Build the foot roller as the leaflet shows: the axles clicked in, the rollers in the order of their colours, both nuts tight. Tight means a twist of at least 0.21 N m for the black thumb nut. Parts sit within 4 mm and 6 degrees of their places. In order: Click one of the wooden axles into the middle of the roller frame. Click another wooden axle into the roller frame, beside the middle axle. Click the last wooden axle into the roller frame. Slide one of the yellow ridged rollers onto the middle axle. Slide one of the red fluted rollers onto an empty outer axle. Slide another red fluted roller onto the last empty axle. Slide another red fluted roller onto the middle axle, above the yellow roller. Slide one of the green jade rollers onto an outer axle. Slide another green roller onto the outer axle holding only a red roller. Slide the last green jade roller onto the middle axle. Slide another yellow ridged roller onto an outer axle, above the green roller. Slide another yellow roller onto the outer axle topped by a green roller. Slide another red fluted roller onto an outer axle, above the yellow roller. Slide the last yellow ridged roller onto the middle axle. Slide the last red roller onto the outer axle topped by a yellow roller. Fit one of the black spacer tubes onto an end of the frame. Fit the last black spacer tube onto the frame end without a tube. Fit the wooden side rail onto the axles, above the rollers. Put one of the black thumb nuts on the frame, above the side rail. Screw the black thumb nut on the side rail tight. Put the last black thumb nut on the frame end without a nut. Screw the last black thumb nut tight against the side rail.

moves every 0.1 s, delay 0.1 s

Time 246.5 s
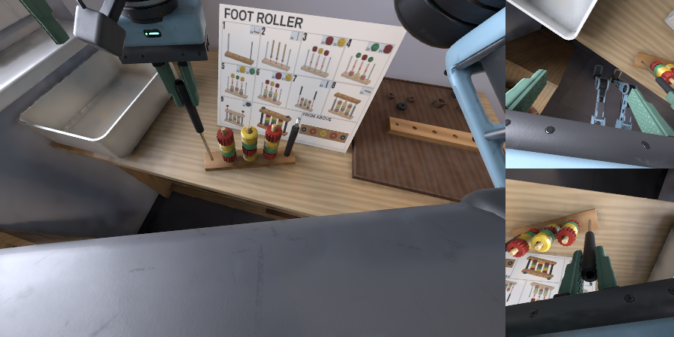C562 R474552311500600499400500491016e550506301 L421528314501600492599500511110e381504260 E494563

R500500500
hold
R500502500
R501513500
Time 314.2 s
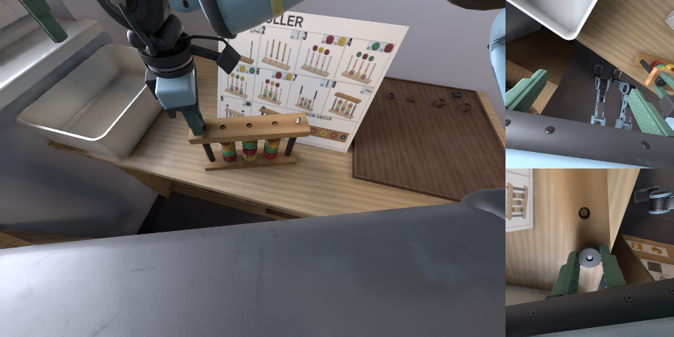C562 R474567312499600500519501402028e548496297 L421527314501600492599500511110e381504260 E494563

R501501500500470500500
R501501500500457500500
R501501500500448500500
R501501500500444500500
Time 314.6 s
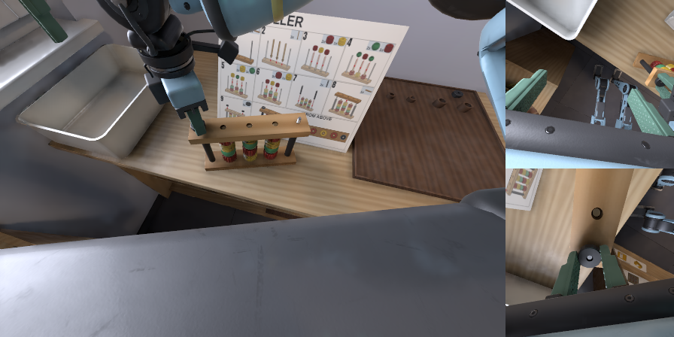C562 R474567311499600500554501416028e549499298 L421527314501600492599500511110e381504260 E494563

R500501500500443500500e501509504
R499500500500444500500
R499499500500444500500
R500500500500445501500
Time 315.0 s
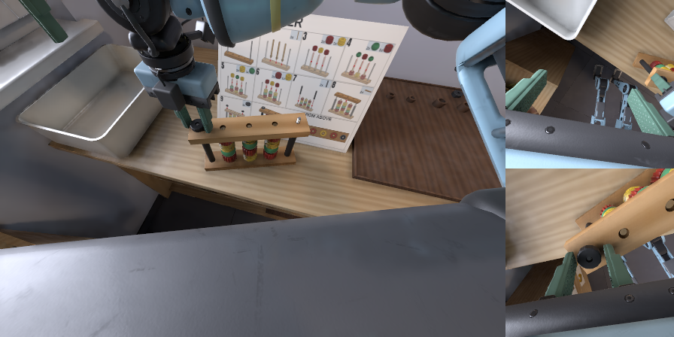C562 R474567311500600500599500483038e550504300 L421527314501600492599500511110e381504260 E494563

R500500501500444501500
R500500500500445501500
R500500500500445500500
R500500500501444500500
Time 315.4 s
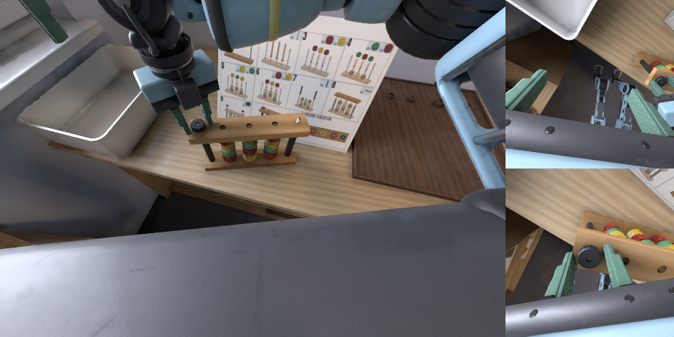C562 R474567311500600499579500561038e551509302 L421527314501600492599500511110e381504260 E494563

R500500500501444501500e501506502
R500500500500445501500
R500500500500445500500
R500500500500445500500
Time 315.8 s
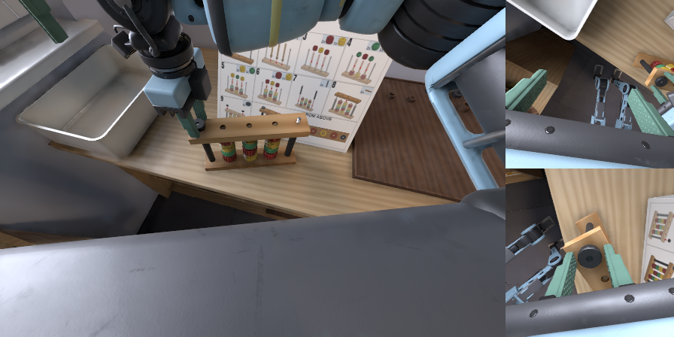C562 R474567311500600500507500600038e551512303 L421527314501600492599500511110e381504260 E494563

R500500500500444500500
R500500501500444501500e501504501
R500500500500445501500
R500499500501445500500
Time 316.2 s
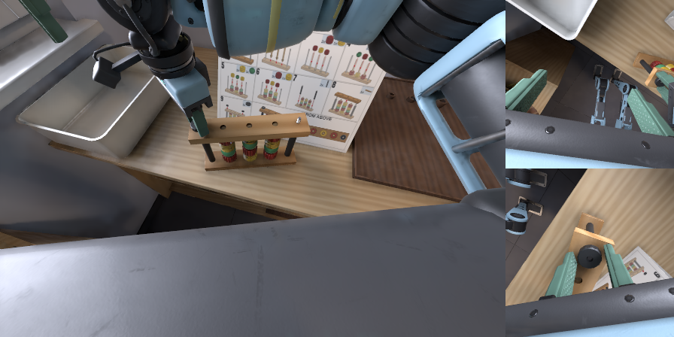C562 R474567311500600500431500572038e551515304 L421527314501600492599500511110e381504260 E494563

R500500500501445500500
R500500500500444500500
R500500500500445500500
R500500500500445500500
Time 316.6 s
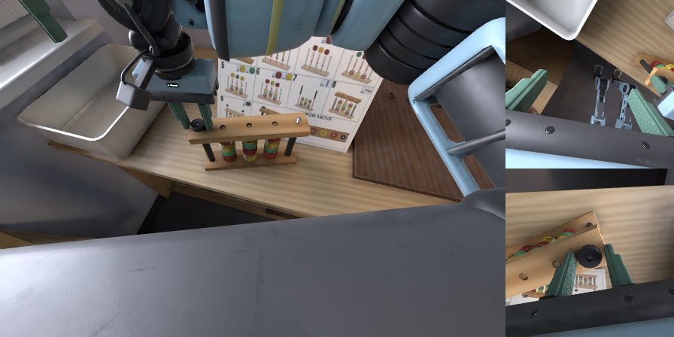C562 R474567311500600500400500497038e551518305 L421527314501600492599500511110e381504260 E494563

R500500500500446500500e499502500
R499500500500454500500
R500500500500465500483
R500501500500481500500
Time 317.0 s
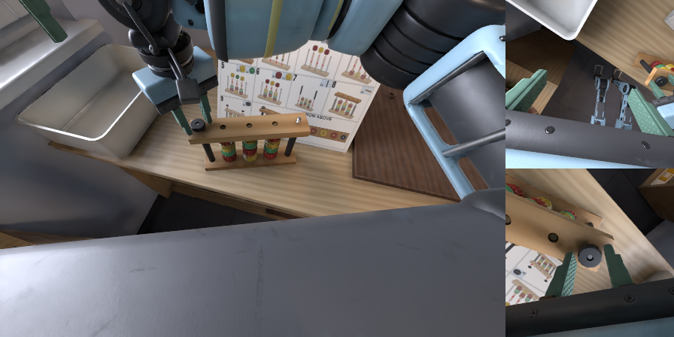C562 R474567311500600500430500429038e550519305 L421527314501600492599500511110e381504260 E494563

R500500500500497500500
R500500500500513500500
R500500500500527500500
R500500500500540500491
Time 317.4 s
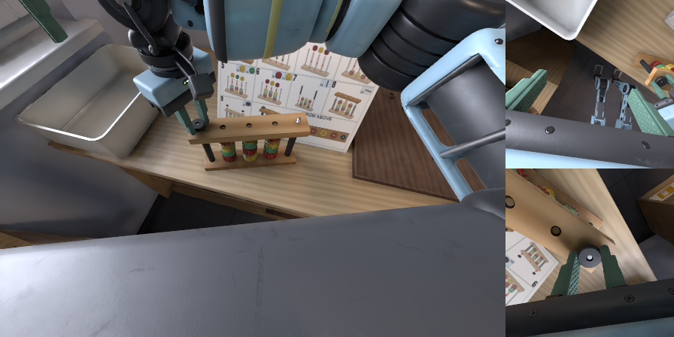C562 R474567311500600499436500423029e550520305 L421527314501600492599500511110e381504260 E494563

R500500500500550500500
R500500500500555499500
R500500500500555499500
R500500500500555499500e501491498
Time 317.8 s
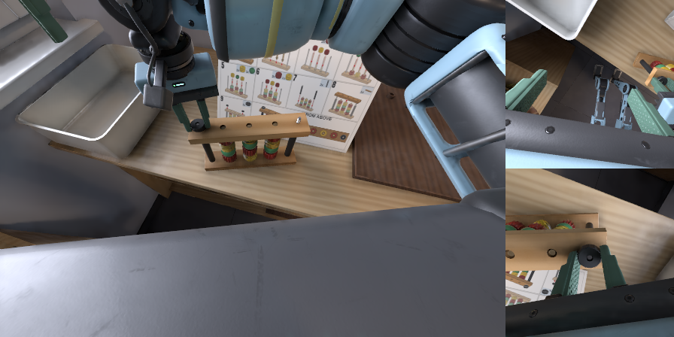C562 R474567311500600500402500482029e551519305 L421527314501600492599500511110e381504260 E494563

R500501500500556499500
R500501500499556499500
R500501500499556499500
R500501500499555499500
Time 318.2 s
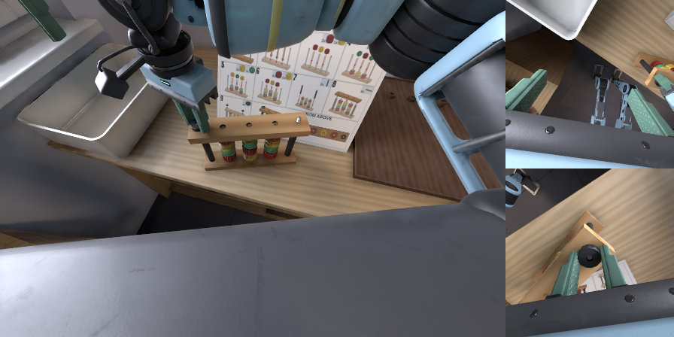C562 R474566311500600500421500561029e551515304 L421527314501600492599500511110e381503260 E494563

R500501500500555499500
R500501500499555499500
R500501500499555499500
R500501500499556499500e498489497
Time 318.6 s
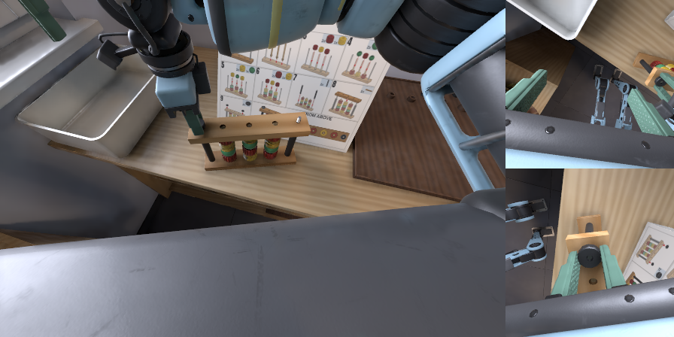C562 R474566311500600500490500600029e551513304 L421527314501600492599500511110e381503260 E494563

R500501499499556500500
R500501500499556500500
R500501500499555500500
R500501500499555500500
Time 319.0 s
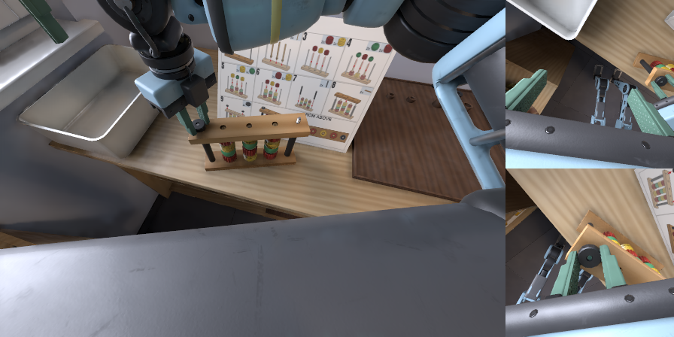C562 R474567312500600500568500574029e551509302 L421528314501600492599500511110e381504260 E494563

R500501500499556500500
R500501500499556500500
R500501500499555500500
R500501500499556499500
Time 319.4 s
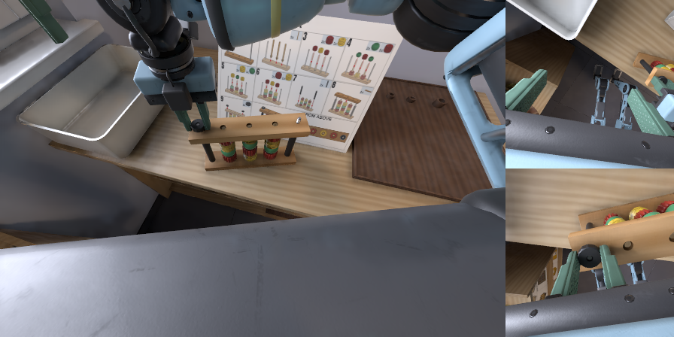C562 R474567311500600500600500500029e550506301 L421527314501600492599500511110e381504260 E494563

R500501500499553499500
R500500500500488500500
hold
hold
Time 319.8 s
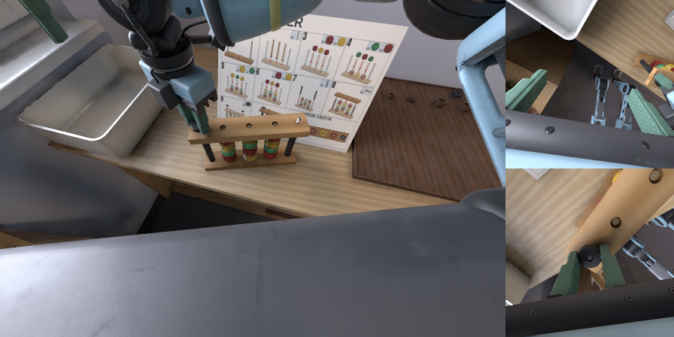C562 R474567311500600500588500453028e550504300 L421527314501600492599500511110e381504260 E494563

hold
hold
R500502500500504501500
R500504500500510501500
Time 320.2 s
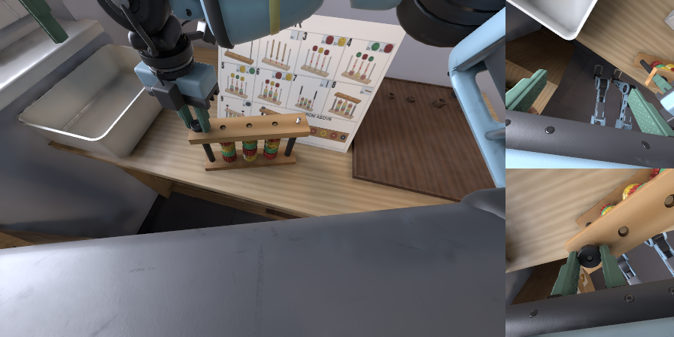C562 R474567311500600500595500469028e550505301 L421527314501600492599500511110e381504260 E494563

R500504500500514500500
R500504500500515500500
R500504500500514500500
R500504500500513500500
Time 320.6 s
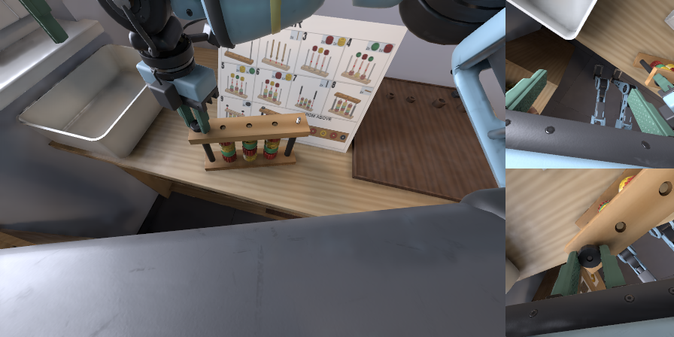C562 R474567312500600500589500454028e550504301 L421527314501600492599500511110e381504260 E494563

R500504500500508500500
hold
hold
R500500500500500500500
hold
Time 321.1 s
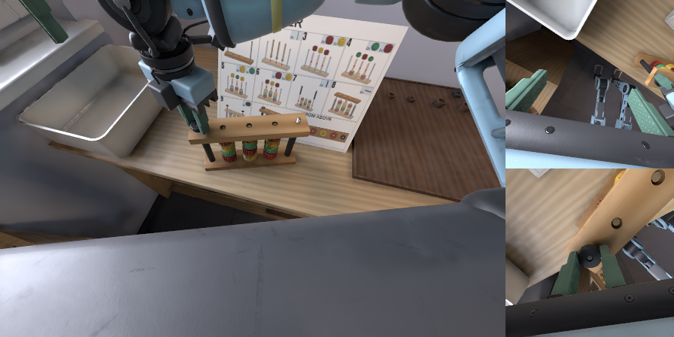C562 R474567311499600500583501445028e550503300 L421528314501600492599500511110e381504260 E494563

hold
hold
R500500500500500500510
hold
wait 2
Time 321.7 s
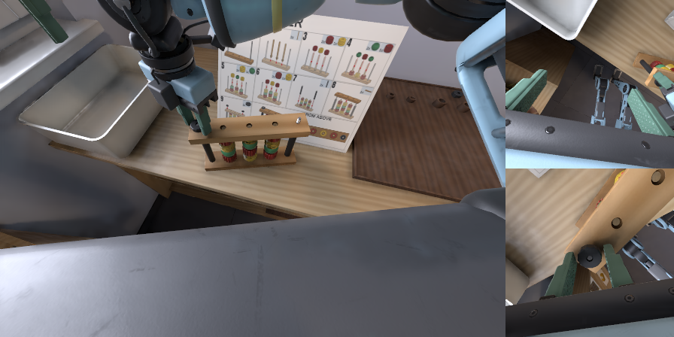C562 R474567311499600500583501445038e550503300 L421527314501600492599500511110e381504260 E494563

R500498500
R500492500500501500500
R500486500
R500480500
R500481500
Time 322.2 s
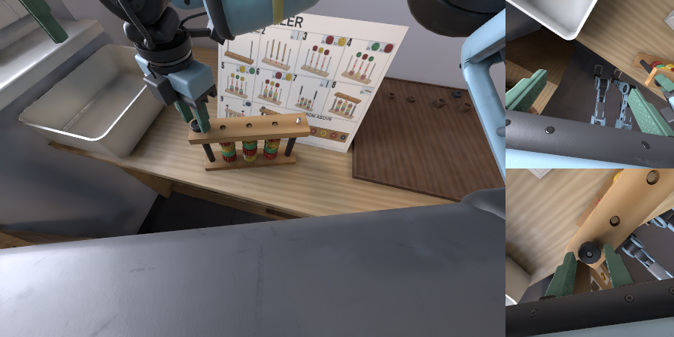C562 R474564311499600500583501444038e550502300 L421527314501600492599500511110e381504260 E494563

R500489500
hold
hold
hold
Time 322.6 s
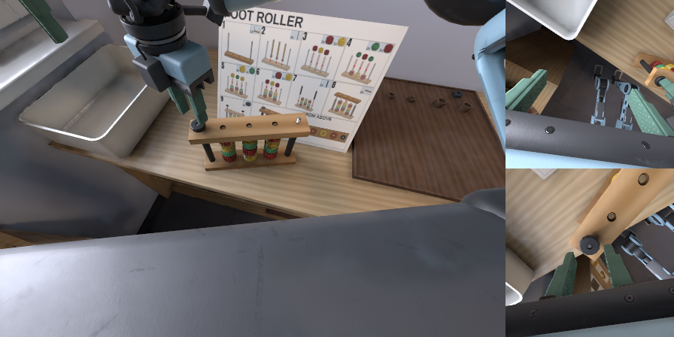C562 R474559311499600500583501444038e550500299 L421527314501600492599500511110e381504260 E494563

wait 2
B501496501
B502491501
B502486502
B503481503
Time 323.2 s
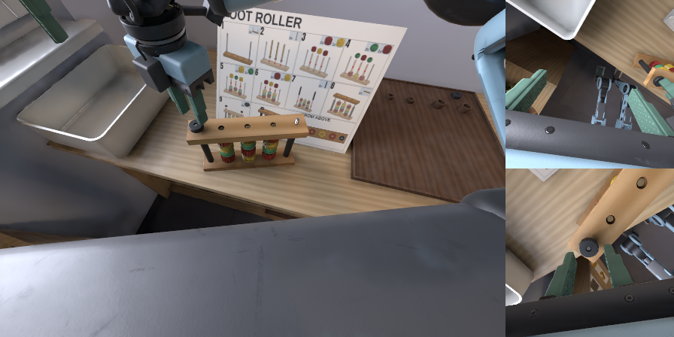C562 R474559311499600500583501444038e550500299 L421528314501600492599500511110e381504260 E494563

B504477503
B505473504
B505470504
B506468505
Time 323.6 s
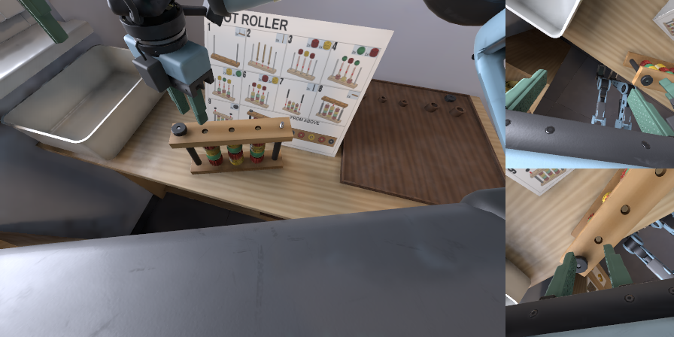C562 R474559311499600500583501444038e549500298 L421528314501600492599500511110e380504260 E494563

B506466505
B507464505
B507463505
B507463506
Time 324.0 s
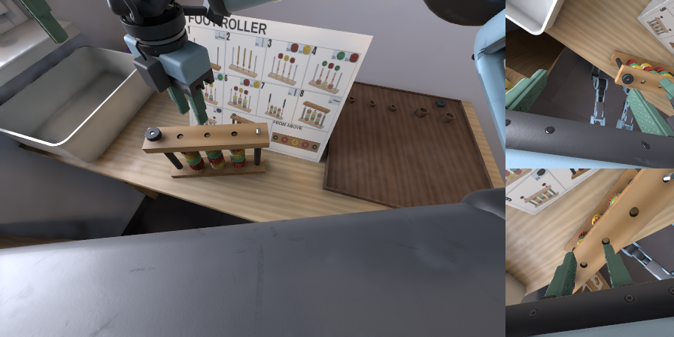C562 R474559311499600500583501444038e549500298 L421527314501600492599500511110e379504260 E494563

B506464506
B506466505
B506468504
B505470504
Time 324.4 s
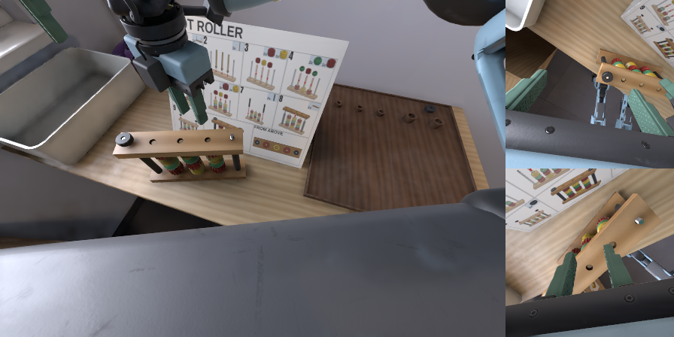C562 R474559311499600500583501444038e549500298 L421527314501600492599500511110e379504260 E494563

B505474504
B504478504
B503482503
B502487502
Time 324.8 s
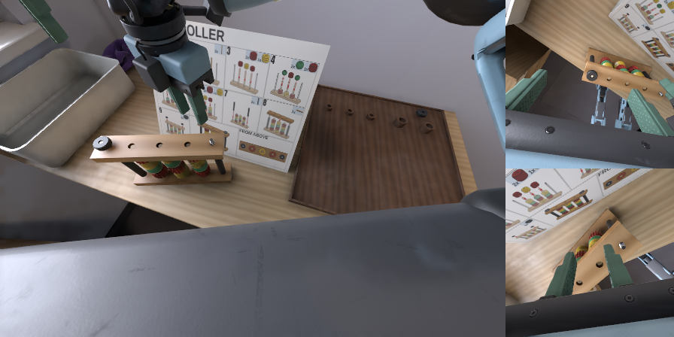C562 R474559311499600500583501444038e549500298 L421527314501600492599500511110e380504260 E494563

B502492501
hold
hold
hold
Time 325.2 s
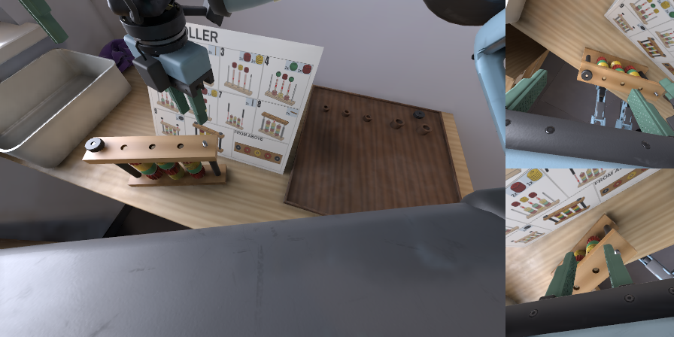C562 R474559311499600500583501444038e550500299 L421527314501600492599500511110e381504260 E494563

hold
hold
hold
hold
hold
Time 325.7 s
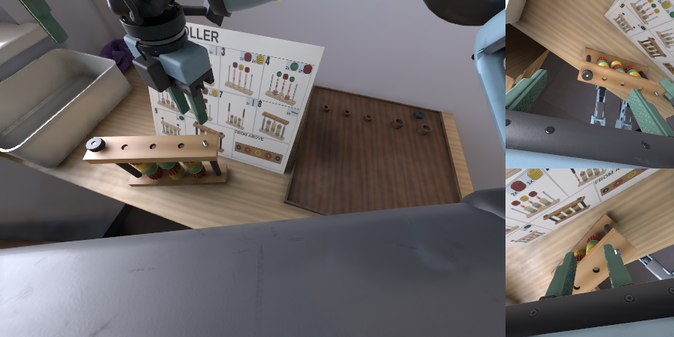C562 R474559311499600500583501444038e550500299 L421527314501600492599500511110e381504260 E494563

R501494500
R504488499500498500500
R515487496500493500500
R529490492500487500500
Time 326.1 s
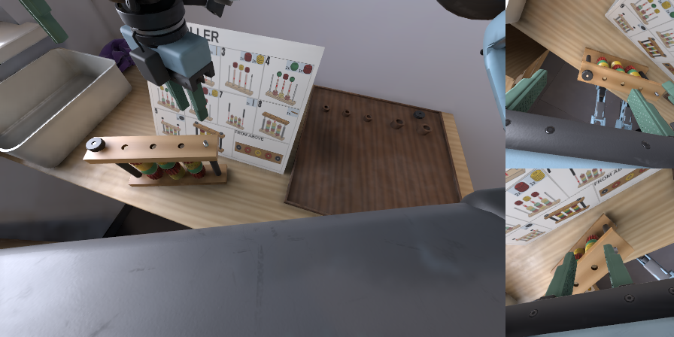C562 R475555311499600500584501446038e551498298 L421527314501600492599500511110e381504260 E494563

R546494489500480500500
R558499488500474500500
R563503489500472500500
R565506490499470500508
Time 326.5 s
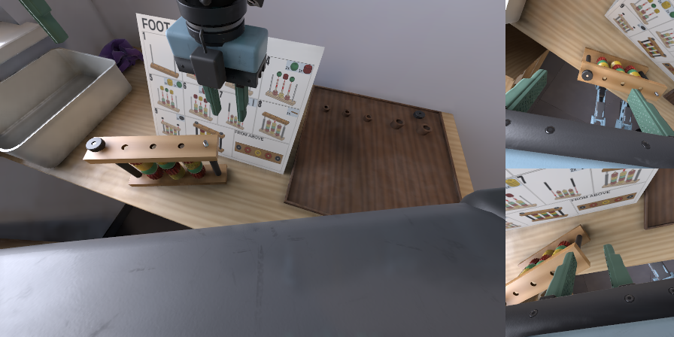C562 R496554307499600501597501475038e570497300 L421527314501600492599500511110e381504260 E494563

R565507493499469499500e564513491
R565509495500470499500e562514485
R565510498500469499500e561519481
R564511500500469500500e560523476
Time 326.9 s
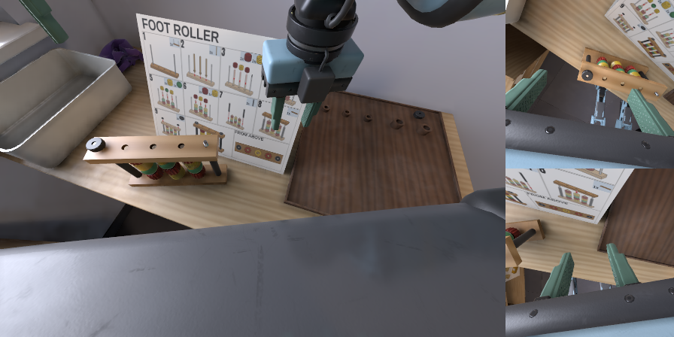C562 R524557304499600500598501520046e598503296 L421528314501600492599500511110e381504260 E494563

R563511503500469500500e556523471
R564511506500469499500e552524467
R563512509500469499500e546523464
R561513512500468500500
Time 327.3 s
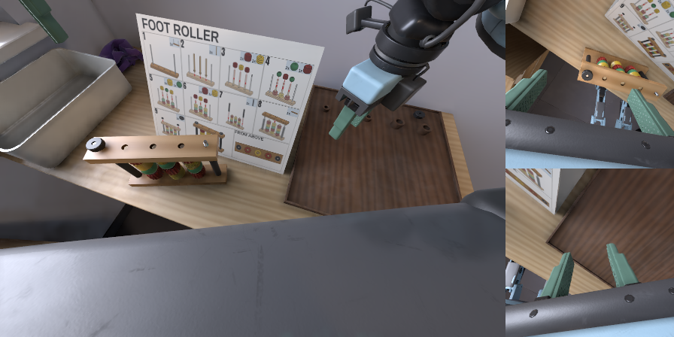C562 R552562306499600500578500562046e623513284 L421527314501600492599500511110e381504260 E494563

R561514515500468500500
R560514518500469499500
R559514520501469499500
R558514523501469500500
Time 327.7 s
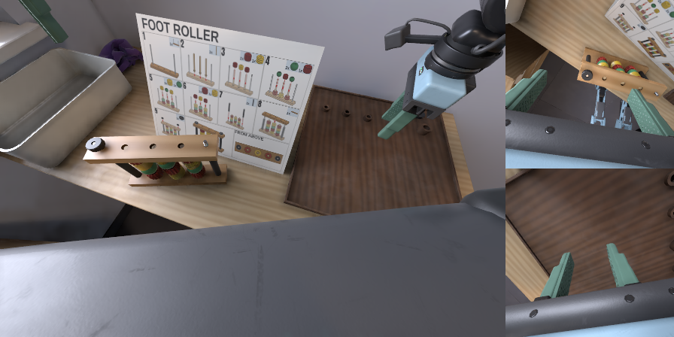C562 R578568313500600499542501591046e638523268 L421527314501600492599500511110e381504260 E494563

R557515526501469500500e511509479
R556516528501469499500e507506487
R555517531501469499500e503505494
R554518533501470500500e500503501
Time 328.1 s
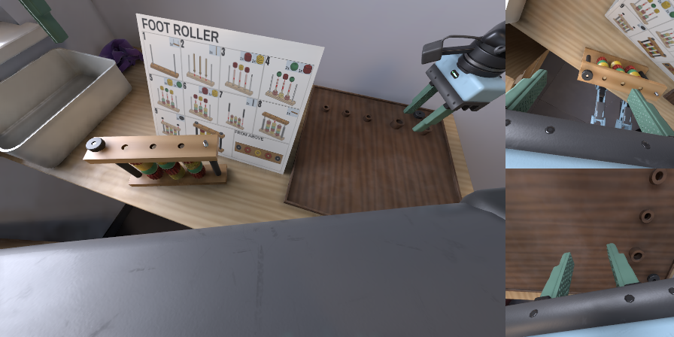C562 R603575324500600500497500600046e644527259 L421527314501600492599500511110e381504260 E494563

R553518535501471500500
R551519537501471499500
R548520540501471499500
R546522540501473499500
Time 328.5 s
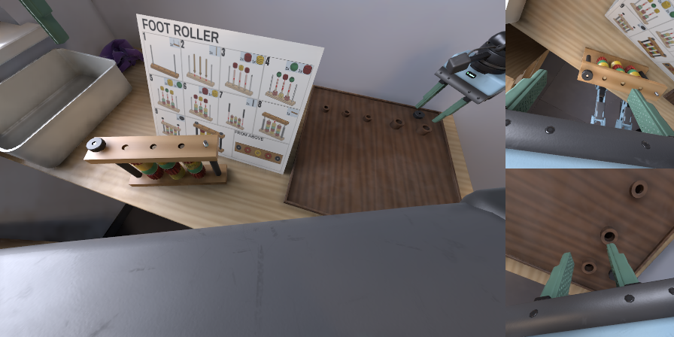C562 R626583338499600499455500589046e642529262 L421528314501600492599500511110e381504260 E494563

R541524537502476499500
R534524533502479499500
R522521524501485499500
R511517515501492499500
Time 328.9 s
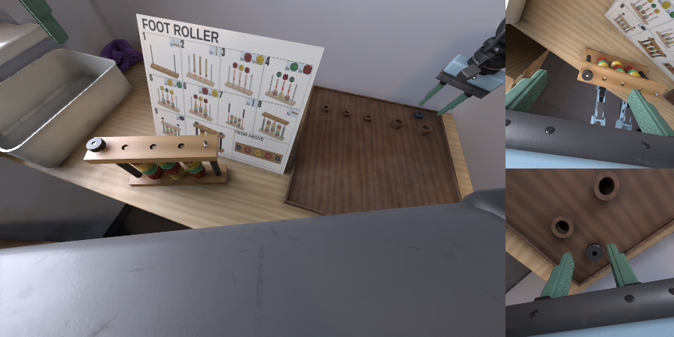C562 R643593352499600499428500569046e635532274 L421528314501600492599500511110e381504260 E494563

R503510508
R500504503
R500500501500500500500
hold
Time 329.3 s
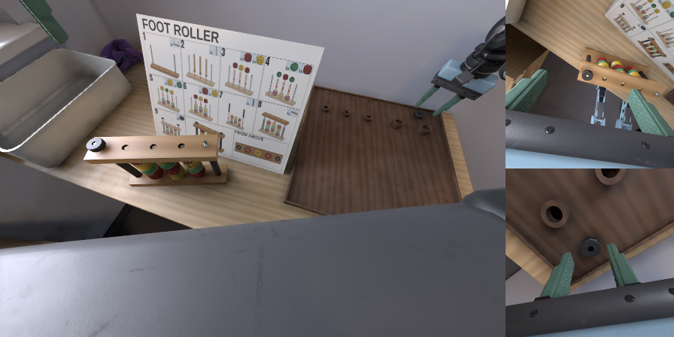C562 R645597355500600500425500566046e631535279 L421528314501600492599500511110e381504260 E494563

R499500501
hold
hold
R499500500
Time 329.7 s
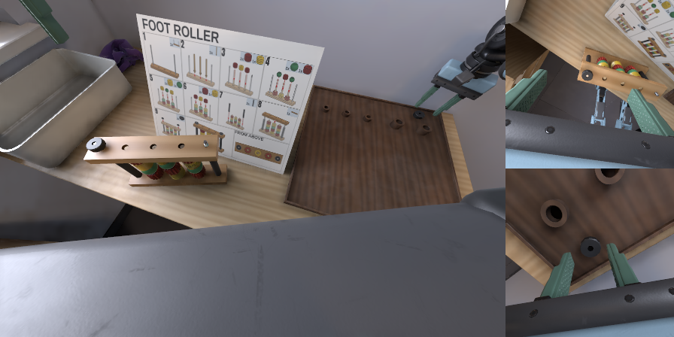C562 R645597355500600500425500566046e631535279 L421528314501600492599500511110e381504260 E494563

hold
hold
hold
R500507500
R500514501
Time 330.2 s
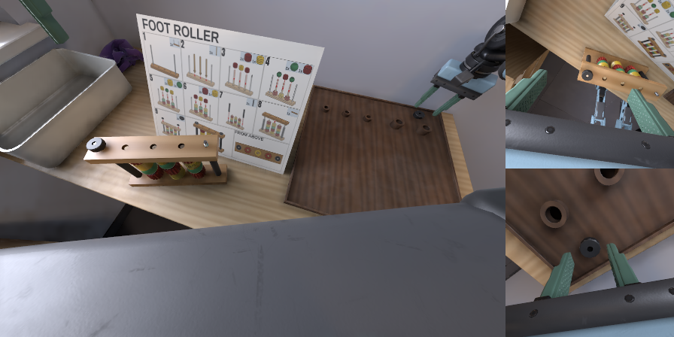C562 R645597355500600500425500566046e631535279 L421528314501600492599500511110e381504260 E494563

R500518501
R500517501
R500513500
R500507500
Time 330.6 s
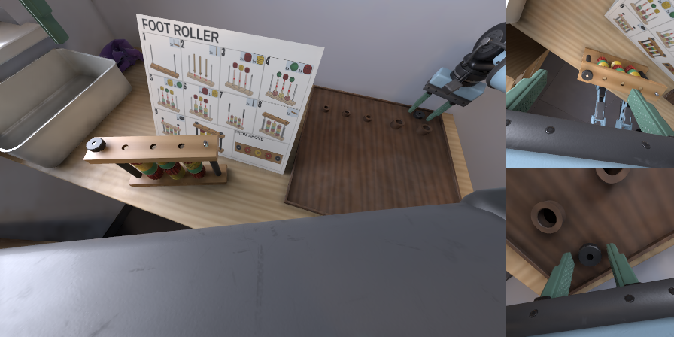C562 R645604355500600500425500566046e630537280 L421528314501600492599500511110e381504260 E494563

R500503500
R500503500500500500475
hold
hold
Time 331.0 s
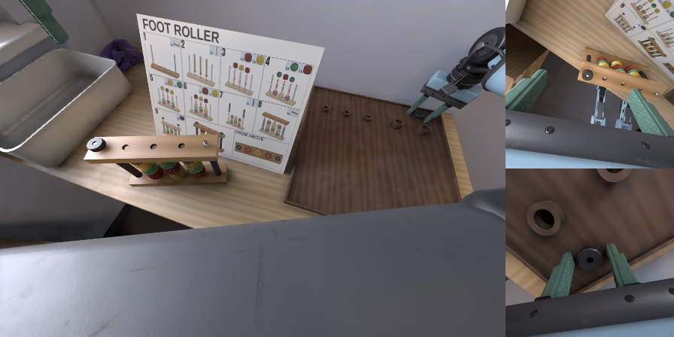C562 R645605355500600500425501566038e629538281 L421528314501600492599500511110e381504260 E494563

hold
R498503501
hold
R498503501500500501490
hold
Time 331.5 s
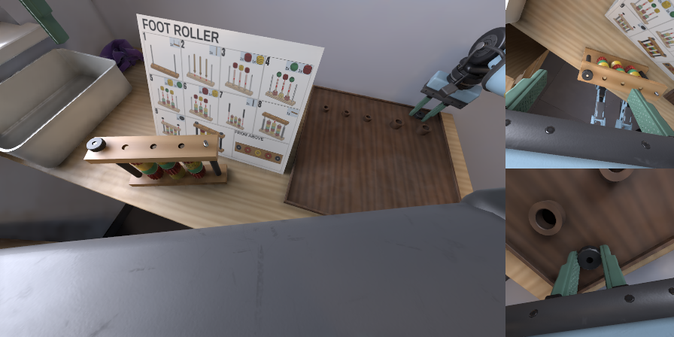C562 R645605355501600500425501566029e629538280 L421528314501600492599500511110e381504260 E494563

hold
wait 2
R498495500
R496485499e505490494
R489472493500498500500e511482487
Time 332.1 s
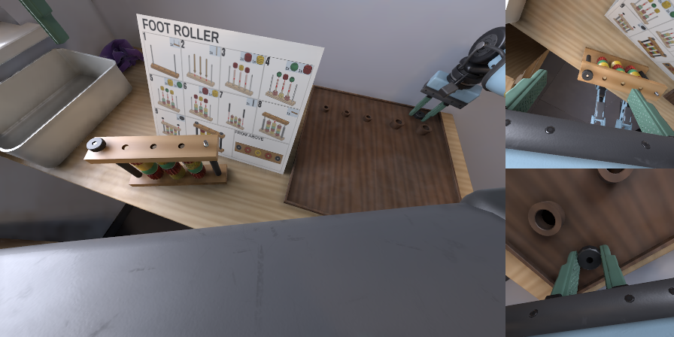C562 R645604355500600500425500566029e629538280 L421528314501600492599500511110e381504260 E494563

R477464486500495500500e516483481
R466464479500493500500e519486474
R458470474500492500500e517491477
R451473472499491500500e513493480
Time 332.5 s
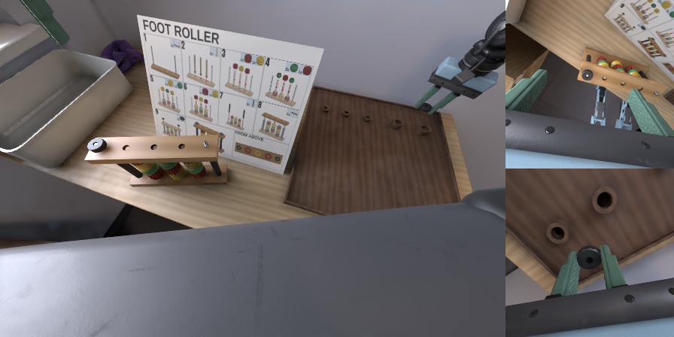C562 R636591350500600501421500561029e636531272 L421528314501600492599500511110e381504260 E494563

R446474472499490501500e509492485
R443476470499490501500
R442478471499489500500
R441480473499489500500
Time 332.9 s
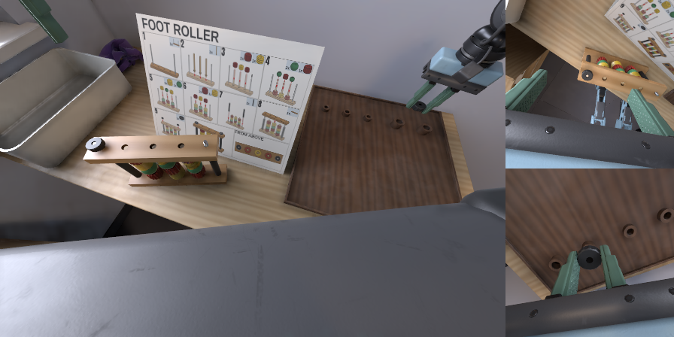C562 R613579338500600501413500549029e641528265 L421527314501600492599500511110e381504260 E494563

R440481474499489501500
R440482475499489501500e490489514
R439483476499489500500
R438484478499489500500
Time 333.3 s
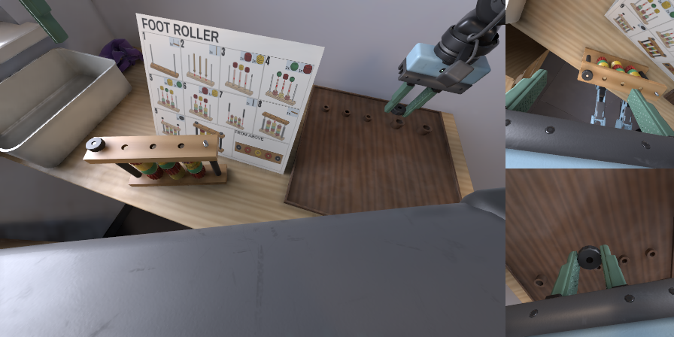C562 R588571326500600501406500535029e638525268 L421527314501600492599500511110e381504260 E494563

R438486479499489500500
R437486480499489501500e469484532
R436486481500489501500e464483533
R436487483500489500500e460483533
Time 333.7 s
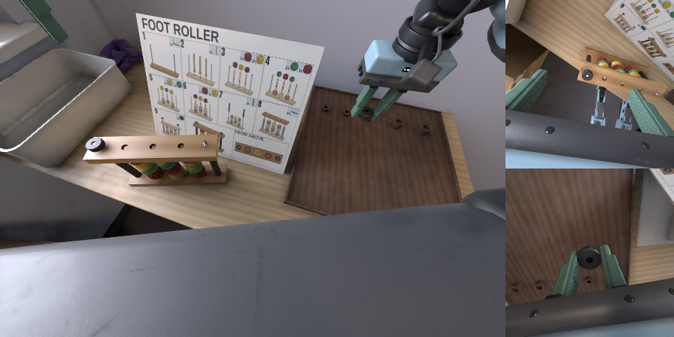C562 R560564317501600500402501519029e628519281 L421527314501600492599500511110e381504260 E494563

R436489485500489500500e452483533
R436490487500489501500e449486530
R435490488499489501500e445488527
R435491489500489500500e441488523
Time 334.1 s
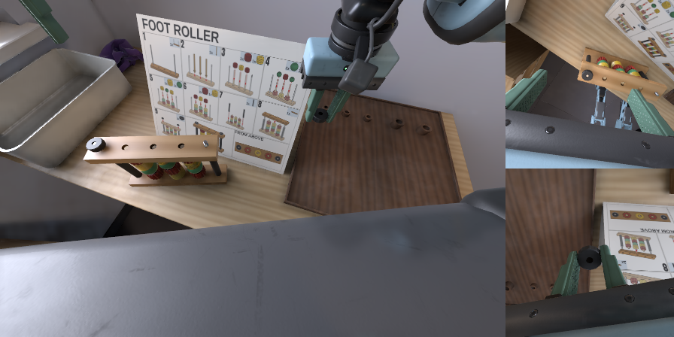C562 R532559310501600500400501502029e608512295 L421528314501600492599500511110e381504260 E494563

R435493490500489500500e440490518
R434494491500489501500e437492513
R433496493500489501500e436494508
R437501495501490501500
